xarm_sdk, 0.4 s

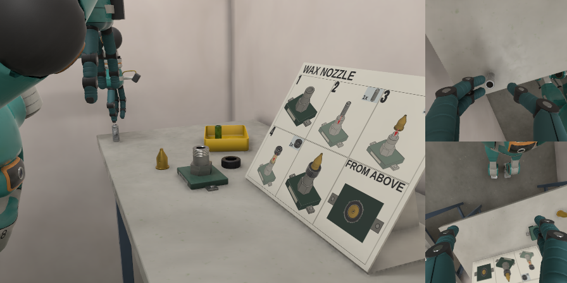R 361 -89 259, 0 0 -100, 0 100 0, 126, tips 0 -75 146, 12 74 147, -12 74 147. L 281 519 88, 0 0 -100, -11 -99 0, 37, tips 0 28 146, 12 -26 147, -12 -26 147. Base. Camera 491 -750 342, 7 96 -27, 100 -8 -2
right.set_servo_cartesian([360.8, -89.2, 258.9, 179.9, 0.0, 179.9])
right.set_gripper_position(850)
right.move_thumb(0.0, -74.9, 145.6)
right.move_index(11.5, 73.6, 146.7)
right.move_middle(-11.5, 73.6, 146.7)
left.set_servo_cartesian([280.9, 518.6, 88.5, -179.9, 0.0, -6.2])
left.set_gripper_position(251)
left.move_thumb(0.0, 28.0, 145.9)
left.move_index(11.5, -26.4, 146.9)
left.move_middle(-11.5, -26.2, 146.5)
base.move(0.0, 0.0, 0.0)

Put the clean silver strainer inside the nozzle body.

right.set_servo_cartesian([361.4, -89.0, 259.0, 179.9, 0.0, 179.9])
left.set_servo_cartesian([272.3, 520.6, 85.9, -180.0, 0.2, -5.7])
left.set_gripper_position(250)
left.move_index(11.5, -26.6, 146.5)
left.move_middle(-11.5, -26.1, 146.4)
base.move(-0.1, 0.0, 0.0)
